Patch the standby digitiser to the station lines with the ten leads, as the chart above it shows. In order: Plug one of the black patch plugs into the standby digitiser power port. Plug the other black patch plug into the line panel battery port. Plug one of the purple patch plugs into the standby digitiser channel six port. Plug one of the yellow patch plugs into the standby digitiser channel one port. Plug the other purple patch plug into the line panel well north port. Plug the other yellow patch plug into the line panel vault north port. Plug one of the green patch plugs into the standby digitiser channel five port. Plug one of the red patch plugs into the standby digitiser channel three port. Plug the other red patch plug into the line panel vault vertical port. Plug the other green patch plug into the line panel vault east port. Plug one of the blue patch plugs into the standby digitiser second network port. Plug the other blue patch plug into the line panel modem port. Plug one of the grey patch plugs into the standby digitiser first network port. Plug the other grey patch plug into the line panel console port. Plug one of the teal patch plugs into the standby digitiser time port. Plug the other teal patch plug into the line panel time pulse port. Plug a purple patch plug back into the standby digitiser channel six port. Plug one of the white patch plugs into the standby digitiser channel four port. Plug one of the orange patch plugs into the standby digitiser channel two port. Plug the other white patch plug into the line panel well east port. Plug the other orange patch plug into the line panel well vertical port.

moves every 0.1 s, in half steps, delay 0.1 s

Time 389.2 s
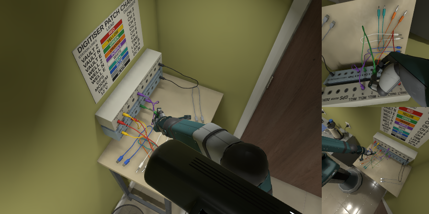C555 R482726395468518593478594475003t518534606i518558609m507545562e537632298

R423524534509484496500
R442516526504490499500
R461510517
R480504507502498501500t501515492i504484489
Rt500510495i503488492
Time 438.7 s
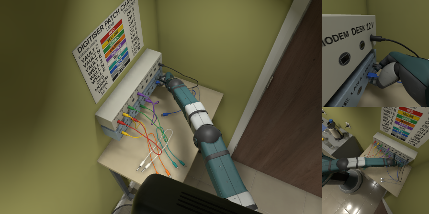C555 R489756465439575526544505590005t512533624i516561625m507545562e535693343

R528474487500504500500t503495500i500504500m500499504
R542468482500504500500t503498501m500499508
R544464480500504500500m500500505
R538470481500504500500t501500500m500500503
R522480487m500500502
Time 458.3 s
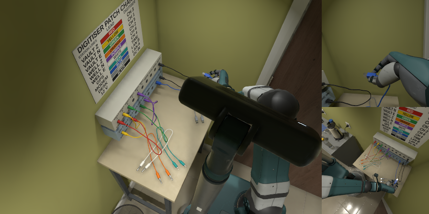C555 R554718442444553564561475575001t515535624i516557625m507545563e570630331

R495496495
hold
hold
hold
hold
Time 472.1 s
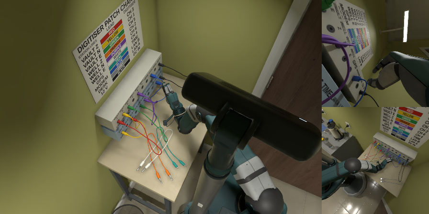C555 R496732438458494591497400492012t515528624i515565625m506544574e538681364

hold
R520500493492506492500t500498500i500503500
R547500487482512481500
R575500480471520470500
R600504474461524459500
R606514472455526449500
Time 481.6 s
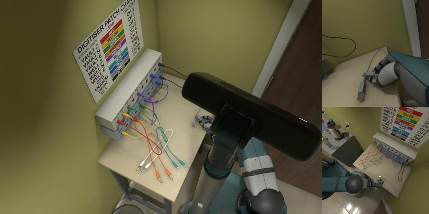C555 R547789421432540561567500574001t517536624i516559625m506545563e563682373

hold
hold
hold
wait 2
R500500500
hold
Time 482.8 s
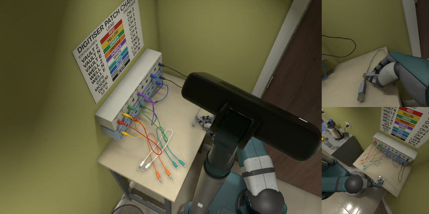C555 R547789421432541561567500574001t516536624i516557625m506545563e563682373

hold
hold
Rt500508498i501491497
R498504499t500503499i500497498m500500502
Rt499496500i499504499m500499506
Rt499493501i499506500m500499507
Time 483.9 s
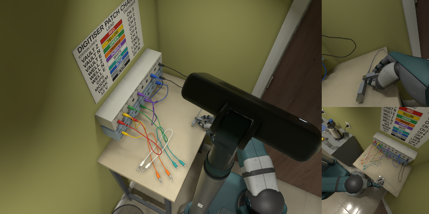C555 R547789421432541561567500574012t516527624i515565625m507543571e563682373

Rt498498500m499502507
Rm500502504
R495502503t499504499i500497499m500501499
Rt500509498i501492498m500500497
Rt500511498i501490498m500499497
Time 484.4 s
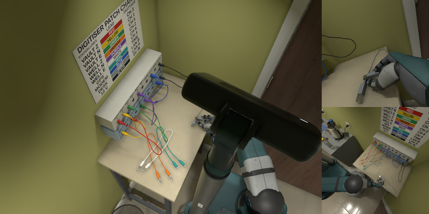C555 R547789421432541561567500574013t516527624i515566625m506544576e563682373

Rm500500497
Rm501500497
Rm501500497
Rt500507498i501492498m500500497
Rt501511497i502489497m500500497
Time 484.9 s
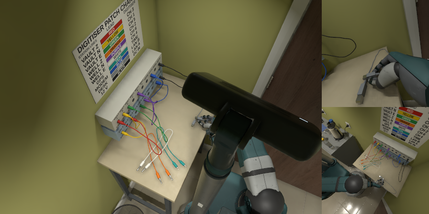C555 R547789422432541561567500574005t516533623i516561624m506544572e563682373

Rt501512497i502489497m500500497
Ri502489497m500500497
Rt500512496i501488496m500500497
Rm500500497
Rt500513496m500500497
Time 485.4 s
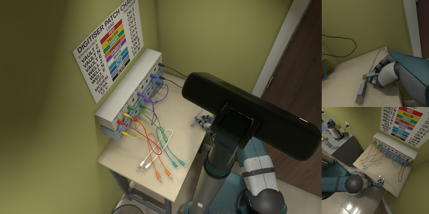C555 R546789422432541561567500575003t516534623i516560624m506544568e563682373

Ri502488496
Rm500500497
R500500500500500500500
hold
Ri502488496m501500497
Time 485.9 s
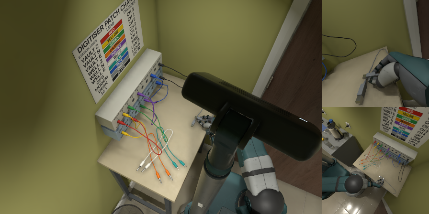C555 R546789422432541561567500575003t516534624i516559624m506545565e563682373

hold
R500500500
hold
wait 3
Rt500508497i501494498m500500502
R499502498t500498499i500504500m500499503
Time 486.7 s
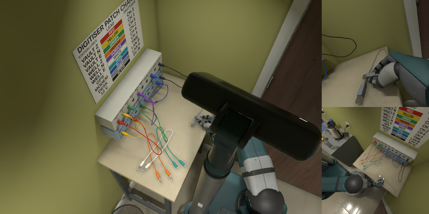C555 R546789422432541561567500575003t516534624i516559624m507545563e563682373

Rt499491500i499511501m499499510
Rt499489501i499511501
Rt499489501i499509501m500500508
Rt499492501i500503501m500500506
Rm500501505
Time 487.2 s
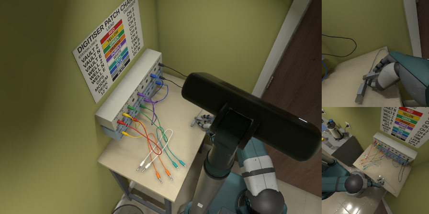C555 R546789421432541561567500575017t516525624i515570625m506543572e563682373

Rt498496500i500499500m500501504
hold
Rt498499500
hold
R499500502t498500501
R499490502t498501500m500501500
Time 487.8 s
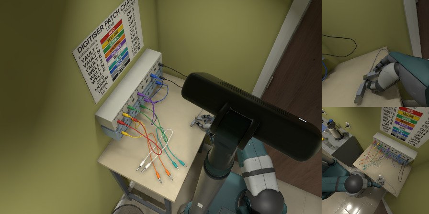C555 R546788421432541561567500575021t516520624i516570625m506543576e563682373

R498478499t498502500
R498468499t500503500m500500499
R506460502502502501500t501502500m500500498
R536460511502508501500
R561462518500514500500
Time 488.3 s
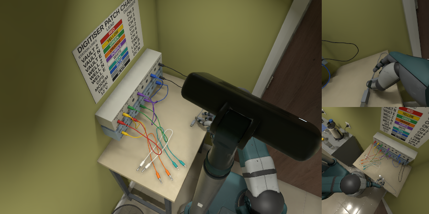C555 R548781422433540562568500574019t514523625i515570625m506544575e564675371

R546476514500510500500
hold
R502500501
hold
hold
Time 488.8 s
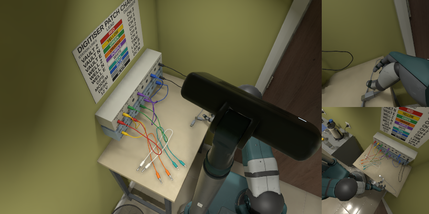C555 R555777424436540566572500570019t515523625i515570625m506544575e569670369

hold
R492502500488492482500t501503500i500498500
R482504499476484467500t501508499i501493499m500499498
R478504496473478460500t500503499i500498499m500499500
R478506498473476460500t500508498i500492498m500500498
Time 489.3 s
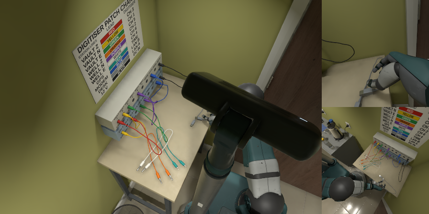C555 R553778424440557555566497575013t516527624i516566625m506544574e568665367

R477506500473474462500t500501500i499500500m500500501
R477506500473472462500t500506499i500494499m500500498
R477506500472468464500t501510498i501491498m500500497
R477508500474470466500t500500501i500500501m500500501
R486514498484480481500t499494502i499505502
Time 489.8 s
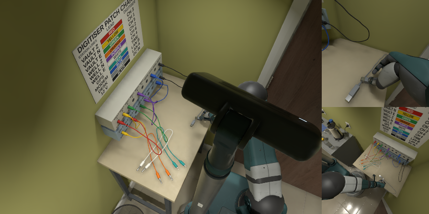C555 R547782422457588519539499592000t516536623i516558623m506543571e565653359

R496520499t499492502m500500502
R500524500498500499500m500500501
R500522500
R500514500500500500500i500501500
hold
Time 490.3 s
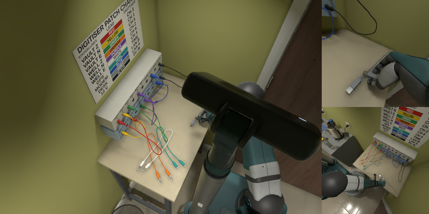C555 R547787422459590515536500593011t515528624i515565626m506543574e565656361

hold
hold
Rt500506500i500495500
hold
Ri500494500
Rt500505500i501494500
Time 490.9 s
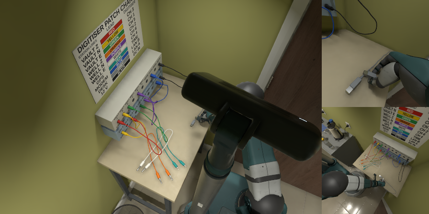C555 R547787422459590516536500593004t515533625i515562626m506543574e565657361

Rt500503500i501494500
Rt501504499i501496499
Rt501508497i501493497m500500498
Rt501511496i501490496m500500497
Rt501507497i501493497m500500497
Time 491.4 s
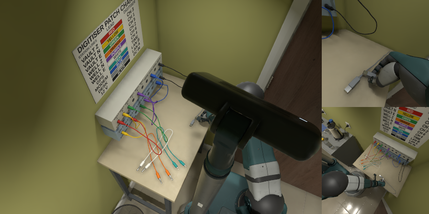C555 R547787422459590516536500593002t515534624i516559626m506543573e565657361

Rt500504499i501496499m500500497
Rm500500497
Rm500500497
Rm500500497
hold
hold
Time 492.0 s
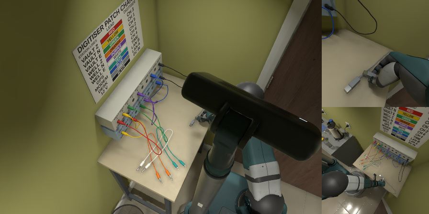C555 R547787422459590516536500593002t515534624i516559626m507544568e565657361

R503502497511518521500
R504506493522536543500
R506510491528538551500i500495498
R506510491534534552500t501506498i500494498m500501499
R504512491538528551500t501507498i501493498m500501498
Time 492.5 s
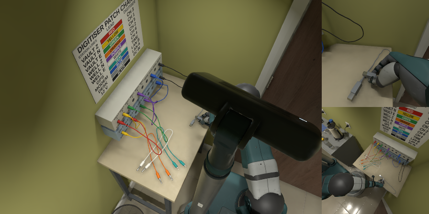C555 R547788422442570541557500582002t515534624i516559625m507544567e564664365

R504514493539520547500t501508498i501492498m500500497
R503510495525512531500t501509497i501491497m500500497
R503504497509504513500t501510497i501491497
Rm500501498
Rt500507498i501494498
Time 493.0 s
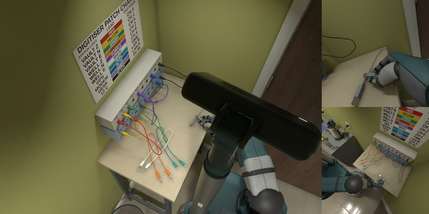C555 R547788421432541561567500574002t516534624i516559625m507544564e564681373

Rt500504499i501497499m500500501
Rt500505498i501495498
Rt500506498i501494498
Rm500500502
Rt500510497i501490497m500500501
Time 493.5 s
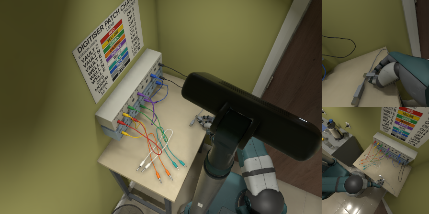C555 R547788421432541561567500574003t516534624i516559625m507545564e564682373

Rt501514496i502487496
Rm500500498
hold
Ri502487495
hold
R500498500
R500492500
R496482501
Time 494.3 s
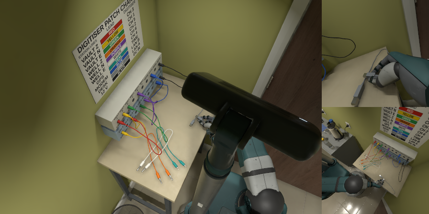C555 R547788421432541561567501574002t516535624i516558625m507545563e564681373

R486462505502498501500
R472442511500494500500
R452428518498490499500
R436420525498486499500
R423426527497484497500
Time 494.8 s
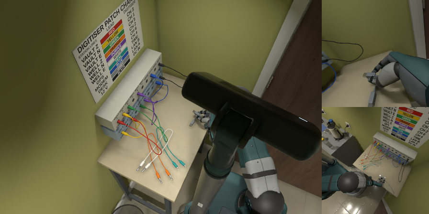C555 R539774425429541557563501578002t516535624i516558625m507545563e559665365

R413434531495482495500
R409448534491482494500t501517494i502484494m500501499
R407464534490482491500t502520492i503481492
R409474532490484491500t502523491i504479491
R415480532492484492500t503525490i505476489
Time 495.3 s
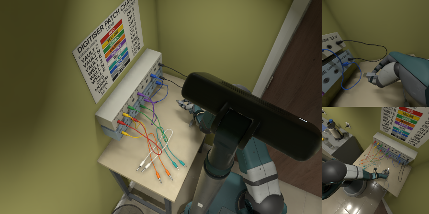C555 R515760433424549542550503587001t516535624i516558625m507545563e552653355

R422484529494486492500t503527488i503473486
R428490529495488495500t505528487i502471485
R435494529497492497500i505472486
R443496529498492499500
R455498532
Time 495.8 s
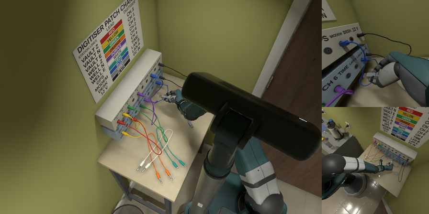C555 R496757440422555532541505591001t514536624i516558625m507545562e546655354

R466498535500498500500
R484500537
R501500535500502500500
R511500528500504500500t503527489i505473488
R511498520t503519493i504480492
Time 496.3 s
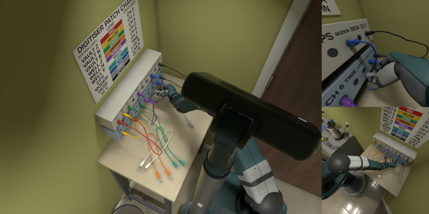C555 R489757450422555530540506592001t515536624i516558625m507545562e544661358

Rt502513496i503486495m500500499
Rt502514496i501485495
hold
Rm500500501
hold
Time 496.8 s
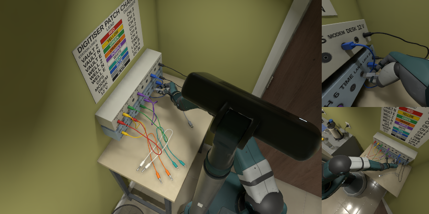C555 R490757452422555531540505591002t514535624i517558626m507545562e544661358

hold
R519498490500502500500
R542494480500504500500
R572484471500508500500
R594478464499512498500t503518494i503483493
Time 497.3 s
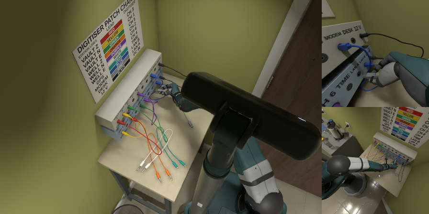C555 R496756449423555533543505590002t514535625i516558626m507545563e548656356

R603470469497512495500
R601464477495514495500t503520493i503480492
R580468486495510495500t503524491i502477490
R553478493497508495500t504526489i501475488
R527490499t505524490i500476489
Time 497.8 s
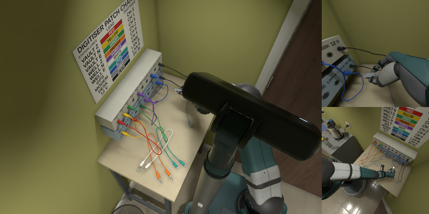C555 R520749443429559539552506585001t513536624i520557626m507546563e558646350

Rt506517494i501483493m500500499
R504500501t506515495i500485494
hold
hold
hold
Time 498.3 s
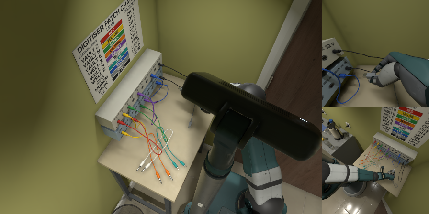C555 R523748443430560540554506584002t515535625i516558626m507546562e559644349

hold
hold
B495500501
B483500503
B468500508
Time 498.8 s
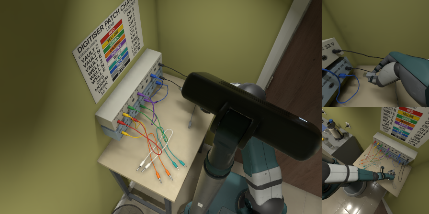C555 R523748443430560540554506584002t516535625i516558626m507546562e559644349

R496496493500500500500t501516495m500500501 B456499512
B449499514
B447499512
B452499510
B463499507
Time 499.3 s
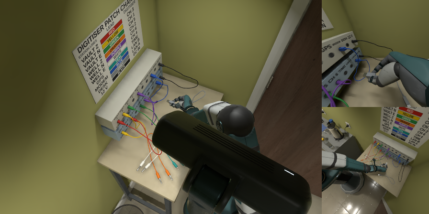C555 R506748420429560538551506586002t515535625i516558626m507545563e545644328

B478500504
hold
R503502505
hold
hold
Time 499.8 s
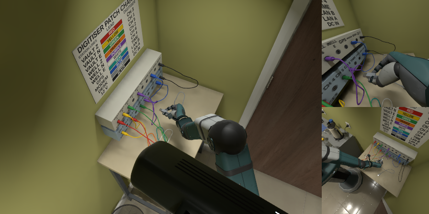C555 R498748410428560536549506587002t515535625i516558626m507545563e539644318

hold
Rt501516495
hold
hold
hold
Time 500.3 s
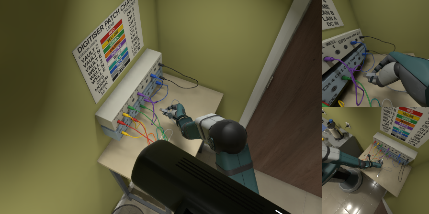C555 R498748410428560537549506587002t515535625i516558626m507545563e539644318

hold
hold
hold
Rt500516494
hold
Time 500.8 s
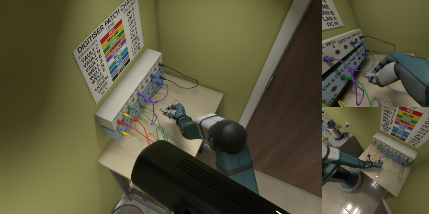C555 R498748410428560537549506587002t515535625i516558626m507545563e539644318

hold
hold
hold
hold
hold
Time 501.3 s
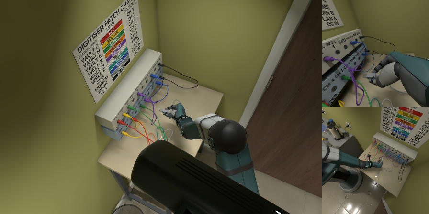C555 R498748410428560537549506587002t512535624i516558626m507545563e539644318

hold
hold
hold
Rt504516495
hold
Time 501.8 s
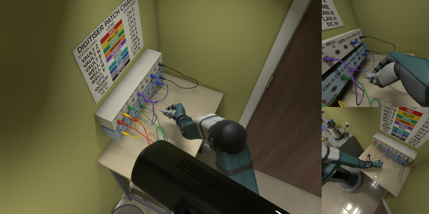C555 R498748410428560537549506587002t512535624i516558626m507545563e539644318

hold
hold
hold
hold
R509504515500502500500
R518508534498506499500
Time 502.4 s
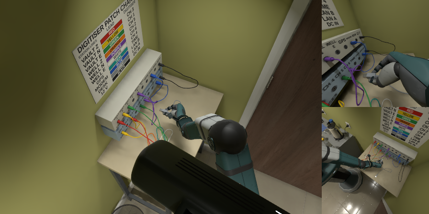C555 R498748410428560537549506587002t513535624i516558626m507545563e539644318

R529514555496508501500
R533516573496510501500
R522520582496508501500t503518494i503483494
R506522582t503521493i504480492
R481522572t503524491i504477490
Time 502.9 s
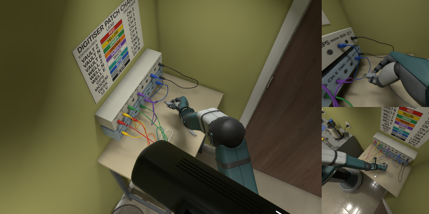C555 R504752428431561539555509583002t513535624i516558626m507545563e540655328

R460518560500496500500t504526489i504474488
R448512549500494500500t506528488i502471486
R446508542500494500500t508530486i503469484
R455504538500494500500
R466500537t509531486
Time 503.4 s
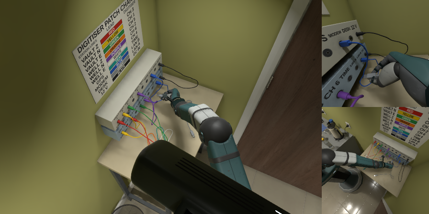C555 R493756442430561536552510585000t511536624i516558626m507546563e536666334

R485498535
R504498534502502501500t509528488i505472486
R512500526t506521492i503478491m500500499
R510500517500502500500t505515495i502484494
hold
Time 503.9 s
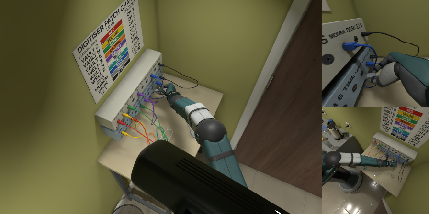C555 R489757451430561536552510585001t511536624i517558626m507546563e534674337

R503498503
Rm500500501
hold
hold
hold
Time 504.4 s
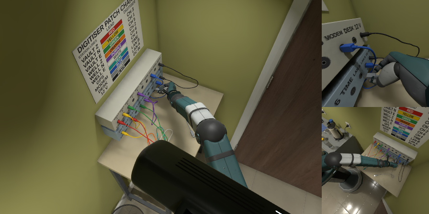C555 R490757452430561536552510585001t512535624i516558626m507545562e535675338

hold
R496500501501500502500
R489498503503502505500
R489498503
R491500504
R491500504500498500500
